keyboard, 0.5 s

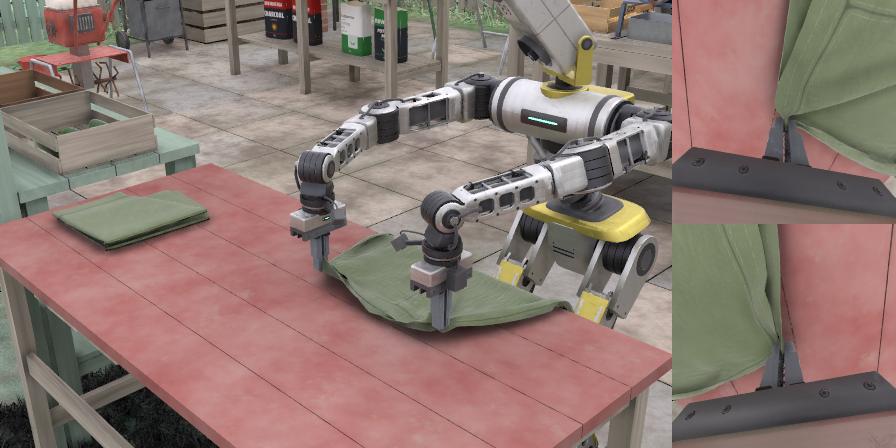R -55 761 1534, 1 100 0, -75 0 -66, 4. L 163 759 1288, 0 100 0, 74 0 67, 5. Base. Camera 1609, -1 40 92, 100 3 0

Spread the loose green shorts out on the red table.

R> z2 L> x5 B -2 0 0.0
